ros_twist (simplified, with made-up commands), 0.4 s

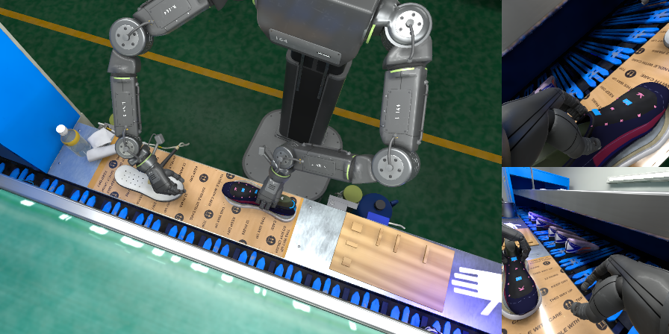R 521 -209 151, -29 50 -82, 78 62 10, 12, tips 13 22 105, 13 57 105, 6 36 62, -8 33 55, -18 32 50. L 432 26 93, -3 -11 -99, -100 2 3, 28, tips 12 -18 105, 18 -59 106, 3 -58 105, -11 -57 101, -23 -54 92. Base. Camera 753 157 1252, -32 -17 -93, -42 91 -2

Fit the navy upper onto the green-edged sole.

right_twist: {linear: {x: -0.001, y: 0.000, z: 0.001}, angular: {x: 0.00, y: 0.00, z: 0.00}}
right_gripper: {position: 0.012}
right_thumb: {thumb_x: 0.000, thumb_y: 0.000, thumb_z: 0.000}
right_index: {index_x: 0.000, index_y: 0.000, index_z: 0.000}
right_middle: {middle_x: 0.000, middle_y: 0.000, middle_z: 0.000}
right_ring: {ring_x: 0.000, ring_y: 0.000, ring_z: 0.000}
right_little: {little_x: 0.000, little_y: 0.000, little_z: 0.000}
left_twist: {linear: {x: 0.000, y: 0.001, z: -0.007}, angular: {x: 0.00, y: 0.00, z: 0.00}}
left_gripper: {position: 0.013}
left_thumb: {thumb_x: 0.000, thumb_y: 0.000, thumb_z: 0.000}
left_index: {index_x: 0.000, index_y: 0.000, index_z: 0.000}
left_middle: {middle_x: 0.000, middle_y: 0.000, middle_z: 0.000}
left_ring: {ring_x: 0.000, ring_y: 0.000, ring_z: 0.000}
left_little: {little_x: -0.002, little_y: 0.001, little_z: 0.001}
cmd_vel: {linear: {x: 0.000, y: 0.000}, angular: {z: 0.000}}
